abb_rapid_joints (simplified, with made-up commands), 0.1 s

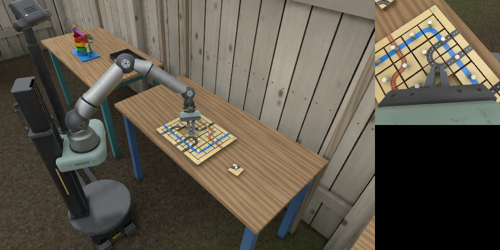R joints -23 49 -36 85 -4 54 -83, 620 -104 822, -6 -49 -87, -99 11 0, 10. Torso joints 412. Base. Camera 295 -1167 1809, 21 74 -64, 96 -28 0
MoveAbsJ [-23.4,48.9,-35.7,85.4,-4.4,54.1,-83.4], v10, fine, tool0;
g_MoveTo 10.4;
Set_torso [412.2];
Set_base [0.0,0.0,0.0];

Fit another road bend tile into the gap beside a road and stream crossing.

MoveAbsJ [-23.4,49.1,-35.6,85.4,-4.4,53.8,-83.2], v30, fine, tool0;
g_MoveTo 0.0;
Set_base [-0.1,0.2,0.0];
